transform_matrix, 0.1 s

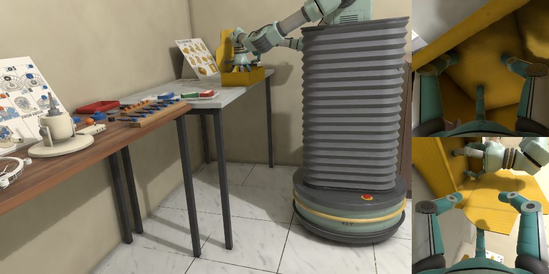R 551 -249 901, 33 90 -28, 55 5 83, 76, tips 0 -45 146, 39 22 147, -41 24 146. L 542 -40 777, -1 0 -100, 99 -10 -1, 85, tips 0 50 146, 44 -25 147, -44 -26 147. Base. Camera 65 1673 1029, 37 -88 -30, -93 -36 -10
right matrix: -0.763 0.554 0.334 0.551 0.431 0.051 0.901 -0.249 0.482 0.831 -0.278 0.901; gripper: 0.076; thumb: 0.000 -0.045 0.146; index: 0.039 0.022 0.147; middle: -0.041 0.024 0.146
left matrix: 0.100 0.995 -0.010 0.542 0.995 -0.100 0.001 -0.040 0.000 -0.010 -1.000 0.777; gripper: 0.085; thumb: 0.000 0.050 0.146; index: 0.044 -0.025 0.147; middle: -0.044 -0.026 0.147
base: 0.000 0.000 0.000

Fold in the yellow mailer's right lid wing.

right matrix: -0.728 0.557 0.399 0.522 0.486 0.008 0.874 -0.225 0.483 0.830 -0.277 0.901; gripper: 0.075; index: 0.040 0.022 0.147; middle: -0.039 0.023 0.146
left matrix: 0.105 0.994 -0.001 0.541 0.994 -0.105 0.003 -0.035 0.003 -0.002 -1.000 0.763; gripper: 0.094; thumb: 0.000 0.051 0.147; index: 0.052 -0.026 0.148; middle: -0.048 -0.027 0.148
